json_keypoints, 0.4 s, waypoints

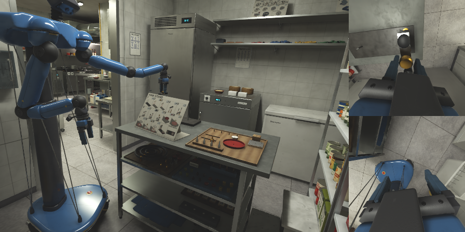R 269 -215 918, 15 0 -99, 8 -100 1, 94. L 647 555 1111, 0 0 -100, -68 73 0, 42. Base. Camera 778 -1300 1383, -1 96 -26, 100 2 5
{"right": {"points": [250.9, -215.6, 1036.9, 264.5, -158.6, 917.6, 273.2, -272.3, 918.8]}, "left": {"points": [647.5, 555.0, 1231.0, 626.3, 577.5, 1111.0, 668.4, 532.2, 1111.1]}, "base": [0.0, 0.0, 0.000]}

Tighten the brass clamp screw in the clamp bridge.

{"right": {"points": [250.6, -215.3, 1037.0, 264.3, -158.3, 917.8, 272.9, -272.0, 918.9]}, "left": {"points": [648.2, 555.0, 1230.5, 622.8, 572.5, 1110.5, 673.4, 537.0, 1110.5]}, "base": [-0.1, 0.0, 0.000]}
